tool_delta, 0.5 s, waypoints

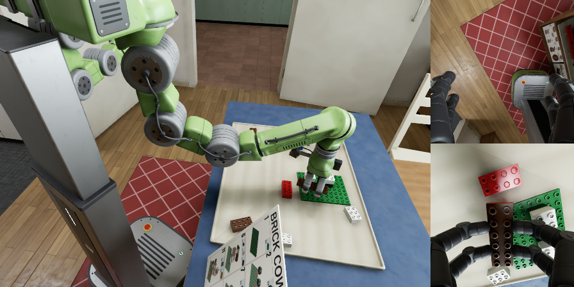R 319 653 555, 0 100 0, 43 0 90, 26, tips 18 -22 130, 18 19 129, -18 20 129, -18 -22 130. L -349 583 1234, 0 100 0, 81 0 -59, 126, tips 18 74 147, 18 -74 147, -18 -74 147, -18 74 147. Base. Camera 1580, 1 65 76, 100 -1 0

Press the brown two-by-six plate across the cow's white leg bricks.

R484570501499500465485t500517490i500474484m500473483r500528482 L500500500500500500500 B500500500
